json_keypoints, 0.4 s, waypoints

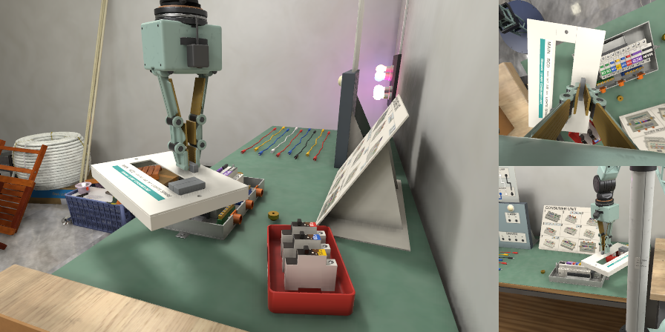R 620 429 1025, -1 -1 -100, 50 87 -1, 11. Base. Camera 937 -92 1202, -32 89 -31, 94 34 0
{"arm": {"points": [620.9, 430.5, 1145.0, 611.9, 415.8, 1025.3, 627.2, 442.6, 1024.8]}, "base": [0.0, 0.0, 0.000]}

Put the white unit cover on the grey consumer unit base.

{"arm": {"points": [635.9, 496.5, 1145.0, 627.5, 491.1, 1025.0, 644.4, 501.9, 1025.0]}}
